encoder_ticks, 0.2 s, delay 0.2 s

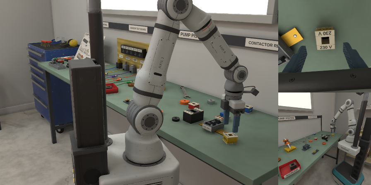R joints -1 10 129 1 41 8, 437 8 74, 0 1 -100, -12 -99 -1, 70. Torso joints 477. Camera -245 -931 567, 28 91 -30, 96 -30 -1
2037,2163,3519,2055,2510,2135,70,477

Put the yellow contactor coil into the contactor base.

2038,2167,3515,2043,2510,2149,70,477
